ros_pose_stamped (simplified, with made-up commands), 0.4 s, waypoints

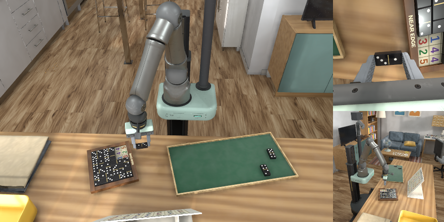R 428 -138 65, 0 0 -100, 23 -97 -1, 50. Base. Camera 1161 41 912, -75 -7 -66, -7 100 -3
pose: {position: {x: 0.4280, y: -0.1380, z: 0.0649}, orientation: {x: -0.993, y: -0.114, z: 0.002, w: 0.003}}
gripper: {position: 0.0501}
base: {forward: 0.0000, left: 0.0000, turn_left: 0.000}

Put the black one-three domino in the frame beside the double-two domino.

pose: {position: {x: 0.4599, y: -0.2105, z: 0.0577}, orientation: {x: -0.985, y: -0.172, z: 0.000, w: 0.002}}
gripper: {position: 0.0419}
